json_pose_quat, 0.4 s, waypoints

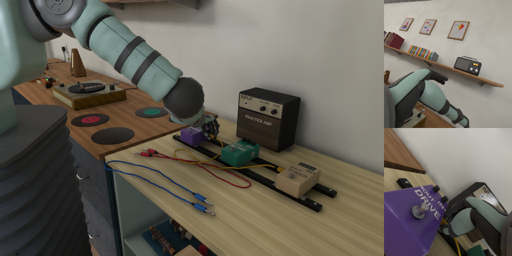R 330 -579 802, 20 -28 -94, 67 -67 34, 11, tips 12 27 105, 17 51 107, 3 50 106. L 483 69 1177, 12 -98 -14, -91 -5 -41, 81, tips 13 10 103, 18 -89 104, 3 -89 105. Camera -629 -481 1234, 92 -2 -39, -3 -100 0
{"right": {"position": [0.330, -0.579, 0.802], "rotation": [0.170, 0.912, 0.372, 0.038], "gripper": 0.011, "thumb": [0.012, 0.027, 0.105], "index": [0.017, 0.051, 0.107], "middle": [0.003, 0.050, 0.106]}, "left": {"position": [0.483, 0.069, 1.177], "rotation": [0.321, 0.446, -0.610, 0.570], "gripper": 0.081, "thumb": [0.013, 0.010, 0.103], "index": [0.018, -0.089, 0.104], "middle": [0.003, -0.089, 0.105]}}

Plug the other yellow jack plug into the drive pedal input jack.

{"right": {"position": [0.326, -0.572, 0.822], "rotation": [0.169, 0.911, 0.373, 0.038], "gripper": 0.022, "thumb": [0.012, 0.021, 0.104], "index": [0.017, 0.057, 0.106], "middle": [0.003, 0.056, 0.105]}, "left": {"position": [0.484, 0.069, 1.177]}}
